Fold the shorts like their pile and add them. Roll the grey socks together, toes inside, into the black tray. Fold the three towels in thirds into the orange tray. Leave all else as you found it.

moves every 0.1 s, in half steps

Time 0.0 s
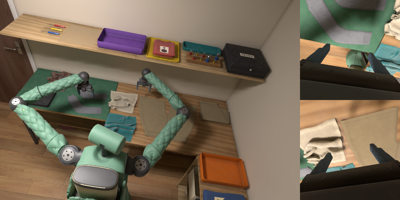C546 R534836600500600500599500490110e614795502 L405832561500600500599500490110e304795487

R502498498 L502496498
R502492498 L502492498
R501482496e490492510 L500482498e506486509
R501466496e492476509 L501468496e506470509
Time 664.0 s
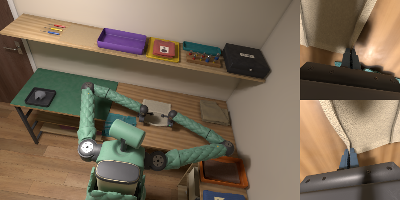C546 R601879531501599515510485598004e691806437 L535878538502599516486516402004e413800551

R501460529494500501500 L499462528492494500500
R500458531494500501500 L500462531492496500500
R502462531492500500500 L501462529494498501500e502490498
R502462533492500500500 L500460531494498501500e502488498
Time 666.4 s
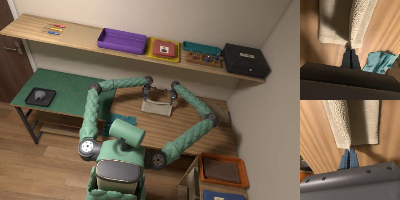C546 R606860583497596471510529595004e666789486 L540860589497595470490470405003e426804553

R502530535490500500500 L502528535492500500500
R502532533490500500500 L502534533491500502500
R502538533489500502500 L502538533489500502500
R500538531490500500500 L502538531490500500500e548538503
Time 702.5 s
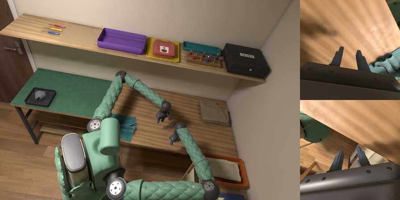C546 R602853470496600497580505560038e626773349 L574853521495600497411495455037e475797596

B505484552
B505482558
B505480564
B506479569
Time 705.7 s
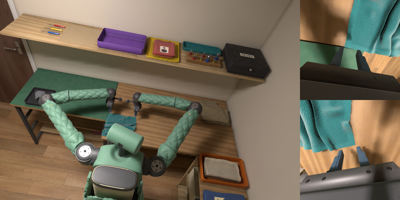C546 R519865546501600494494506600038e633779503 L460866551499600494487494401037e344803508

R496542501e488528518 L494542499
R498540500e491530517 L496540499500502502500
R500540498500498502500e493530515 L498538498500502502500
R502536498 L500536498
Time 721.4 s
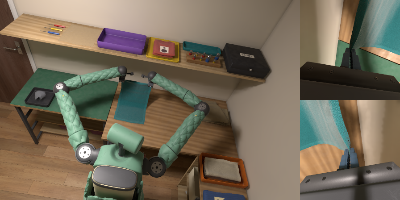C546 R548818603505589545509454589004e639763490 L483818609505589546491546412004e370782523

R505554548492500500500e469538547 L505554548492500500500
R505556548492500500500e469542547 L505554548492500500500
R507558548494500501500e466546549 L505558548492500500500
R507560550494500501500e464548548 L507558550494500501500
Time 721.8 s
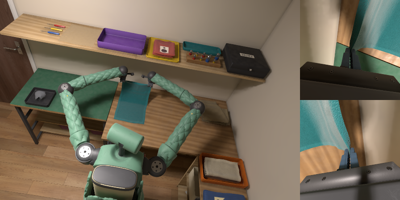C546 R550831614504592540509460591004e634770498 L484831621505592540490540409004e375788528

R507560550492500500500e463550548 L507560550494500501500
R506554544494500501500e463546546 L506554546494500501500
R505546538496500501500e466542540 L503548537494500501500
R503532525496500501500 L503532525496500501500
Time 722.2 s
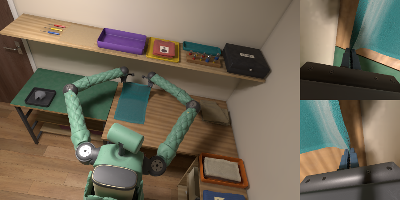C546 R551844624504594535509465593004e629778505 L485843631504594535490535407004e382794533

R501518514 L501518514
R501504504 L501504504
hold
hold
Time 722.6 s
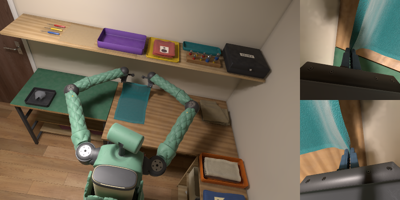C546 R551845625503594535509465593004e628780506 L485845632504594535490535407004e384796534

L500496498498500500500
hold
R502498500498500500500
hold
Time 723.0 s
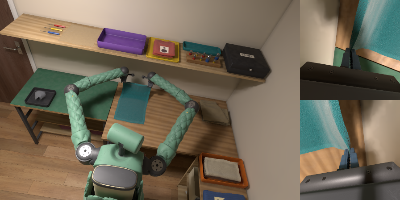C546 R551845626504594534509466593004e627780507 L485845632504594534490535407004e384796534

R500496498
hold
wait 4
R500502498 L500502498
R498508498 L498508498
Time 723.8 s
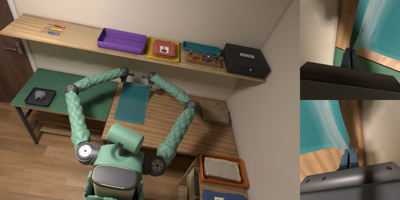C546 R551846626504594534509466593004e627780507 L485845632504594535490535407004e384796534

R496518497 L496516497
R494524497 L494524497
R495524495 L495526495
R494520491 L494522491
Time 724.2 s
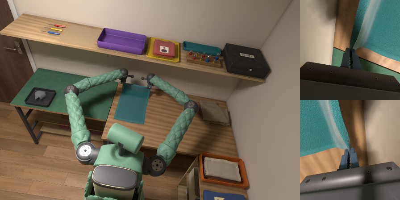C546 R550851626504594534509466593004e627783508 L484851632504594534490535407004e383799534

R494514478e495510505 L492514478
R494510464502500500500 L492508466502500500500
R494504456 L494504458e485506493
R494506454502500500500 L494506454e485506493
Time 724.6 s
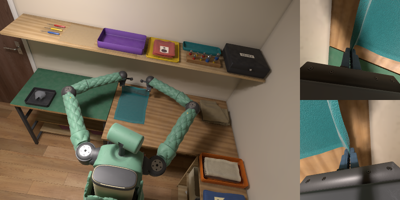C546 R548854621504593535509464593004e630782506 L483854627504593536490536407004e378800531

R494510456 L494508456502498500500e485506493
R496514458502500500500 L494514458
R496514458 L493514460502500500500
R496514458502500500500 L495514460
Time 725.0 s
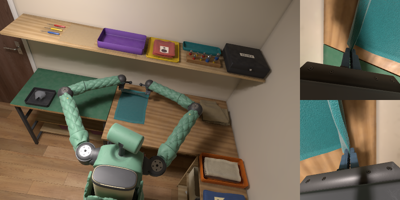C546 R547857612504593537509462592004e634782502 L481856618504593537491537408004e372800528

R496516458 L496514458502500500500
R498518459502500498500e507506497 L496516458502500500500
R496518458502500498500 L495518460502500500500
R495518460 L495520460502500500500
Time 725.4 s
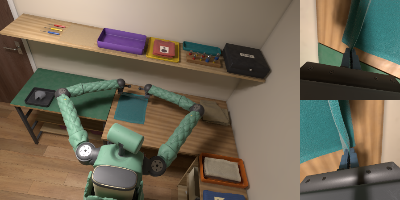C546 R546861602504592539509460591004e638781500 L480861608504592539491539409004e367802526

R497520461502500500500 L495522460502500500500
R497522461 L495522460502500500500
R497524461502500500500 L496522458502500498500e487514493
R498526459 L495524460e487512493
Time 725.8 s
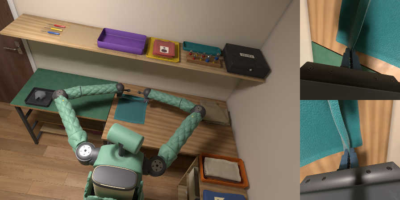C546 R545867594504591541509459591004e641783498 L479866600504591541491541409004e363804523

R498526459502500498500 L495526460502500500500
R497526461504500499500e502512502 L497526461504500501500
R498526465 L496526465
R498520469 L495522471
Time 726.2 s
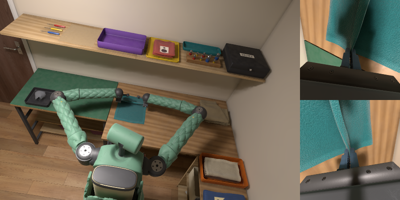C546 R544873586504590543509457590004e643784497 L478872592505590543491543410004e359807521

R499516475 L498516477
R501508486502500500500 L499508484502500500500
L500502492
R501498496
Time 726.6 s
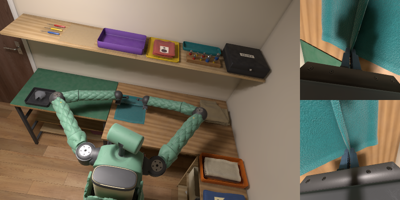C546 R544876582504590544509456590004e644786496 L477875589505590544491544411004e358808521

hold
hold
R502498498500500500540 L500496498500500500540
R502498498500500500540 L500496498500500500540
R500498498500500500540 L500496498502500500540
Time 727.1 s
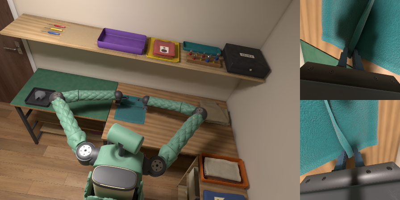C546 R544876582504590543509456590032e644786496 L477875589505590544491544411026e358808521

R500496498500500500527 L502496498502500500533
hold
L500498498
hold
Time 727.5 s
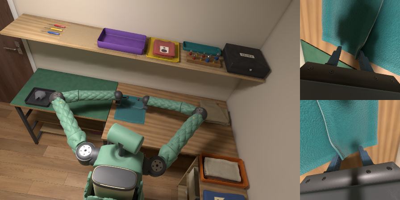C546 R544876583504590543509457590048e644786496 L477875589505590544491544411048e358808521

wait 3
R501496496 L501494496
R501494496 L501492496
R501490494 L501490494
R500488492 L501488492
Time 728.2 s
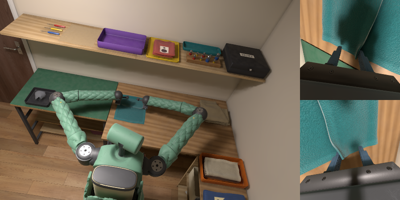C546 R544875582504590543509457590048e644786496 L477875588505590544491544411048e358808520

R500488492 L500486492498500500500
R500486492 L500486490
R500486488496500501500 L500486488494500501500
R499484486490500500500 L499486486489500502500
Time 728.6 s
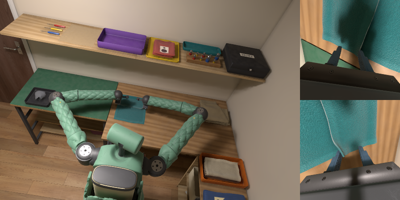C546 R543873580504591542509458590048e645784495 L477872587505591542491542410048e357807520

R499482484486500501500e489492506 L499482484486500501500e513488508
R499480482484500501500 L499480482486500501500
R500478478484500501500 L500476480485500503500
R498478477486500501500 L498478477483500503500
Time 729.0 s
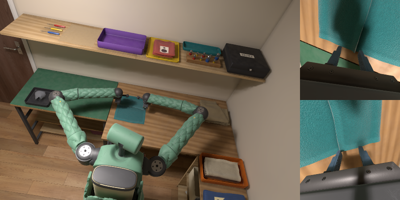C546 R543869577503595531509468594048e644782494 L477869583503595532490532406048e358804520

R498476477486500501500 L500476478486500501500
R498478477487500502500 L500476478487500502500
R499482482489500502500 L499480482490500500500
R500488488494500501500 L498486487494500501500
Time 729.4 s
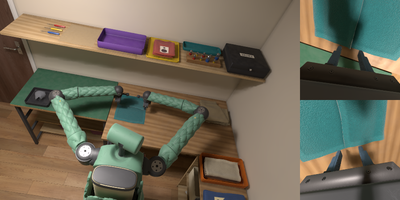C546 R543865572502597523510477597048e645780494 L477865579502597523490523403048e358802520

R500492492496500501500 L500492492496500501500
hold
hold
hold
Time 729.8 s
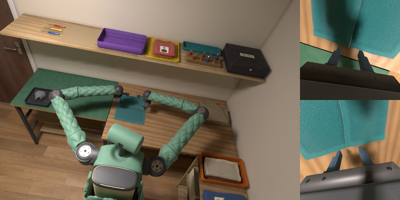C546 R542864572502598521510479597048e645780493 L476864578502598521490521403048e358802520

R500498492500500500492 L500498492500500500492
R499498482498500500500 L499498482
R498500467496500499500e500502502 L498500467496500499500
R497504453496500501492e502502498 L497502453494500501496
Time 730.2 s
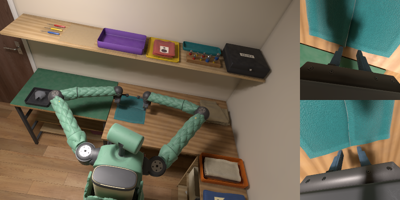C546 R542865567502598519510481598037e646780493 L476864573502598519490519402036e357802519

R495506440494500501495 L495506442494500501500
R493506431492500500500 L494506434492500500500e487504492
R491506429492500500500 L493506431492500500500
R493506431492500500500 L494506432491500502500
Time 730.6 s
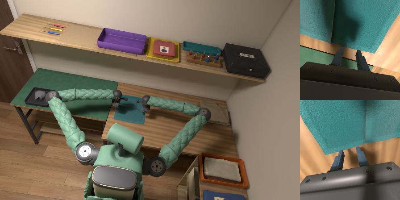C546 R541866554502599514510486598035e648780490 L475866561502599514490514402036e354802516

R495506430492500500500e507506495 L495508430491500502500
R494508432491500502500e503502496 L494508432492500500500
R493506438492500500500 L493506438492500500500
R494504446492500500500 L495504448492500500500
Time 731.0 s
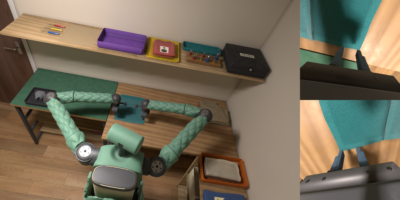C546 R539868539501600508510492599035e650779488 L473868545501600508490508401036e351803514

R497502461 L497502463
R500502478 L498500477
R500498490498500500500 L500498488498500502500
hold
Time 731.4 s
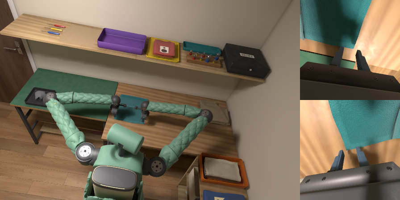C546 R538869535501600505510495599035e651780487 L473869541500600505490505401036e350804513

R500498498 L500498498500500500500
L500498498
hold
hold
L502496500
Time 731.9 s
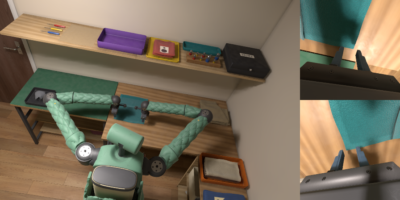C546 R538869534501600505510495599035e651780487 L473869541501600505490506401036e350804513

hold
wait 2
R500500498 L500500498
R502504498 L502506498500502500500
R502512498502500500500 L503514496502504500500e509506508
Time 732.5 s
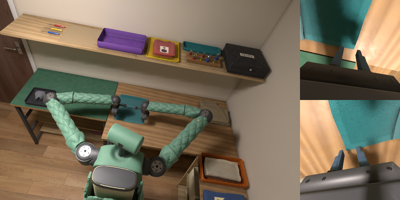C546 R539870535501600505510495599035e651781488 L473870542501600505489505401036e350804514

R502520498 L503520496502506500500e509508508
R503528496 L503528496e507514507
R503536496 L501534496
R500534498 L500532498
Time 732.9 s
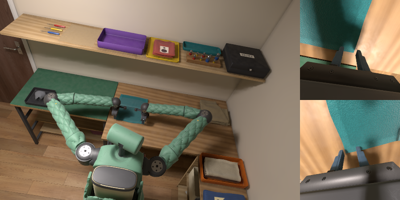C546 R539876534501600506510494599035e651784489 L473876541501600506487506401036e350806514

R500528498 L500528498
R500520498e494512511 L500520498
R500512498 L500512498
R500506498 L500504498
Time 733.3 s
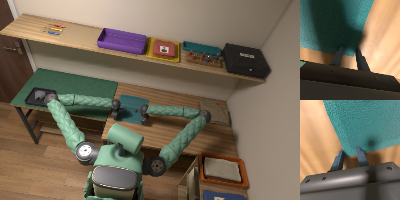C546 R539881535501600506510494599035e651785490 L473881541501600506487506401036e350809515

hold
hold
R501506504506500499492 L501500504506500499492
R500506510514500499500 L502500511513500498500
